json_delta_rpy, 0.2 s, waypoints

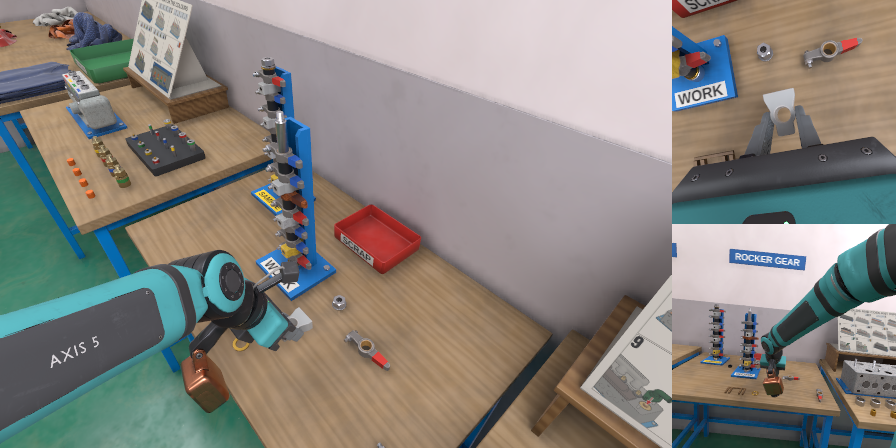R 554 278 68, 50 5 -86, 10 -99 0, 31. Base. Camera 406 -83 633, 43 63 -65, 82 -57 0

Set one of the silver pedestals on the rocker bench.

{"arm": {"position": {"x": -3.9, "y": -2.2, "z": -50.0}, "rotation": {"roll": 0.1, "pitch": 0.2, "yaw": -0.1}, "grip": 0.19}}
